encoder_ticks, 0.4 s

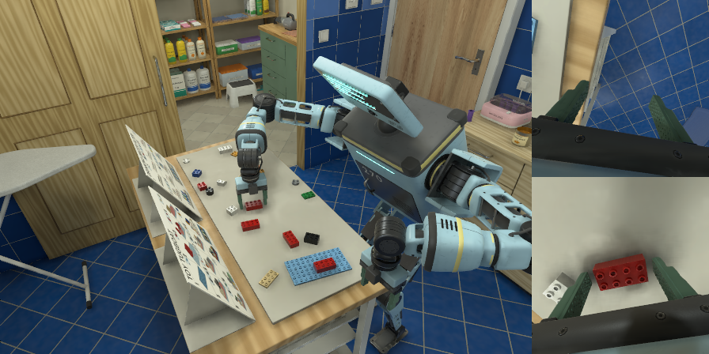R joints 133 53 -108 107 -85 80 -19, 499 -278 871, -1 0 -100, -95 32 1, 83. L joints 148 61 -112 115 -78 86 -130, 461 313 943, 1 0 -100, 0 100 0, 82. Torso joints 360. Base. Camera 1001 691 1764, -41 -70 -58, -84 53 -5
3556,2650,820,3264,1083,2962,1836,83,3726,2747,768,3352,1162,3026,570,82,360,0,0,2048

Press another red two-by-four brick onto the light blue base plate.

3556,2650,820,3264,1083,2962,1836,35,3726,2747,768,3352,1162,3026,570,82,360,0,0,2048
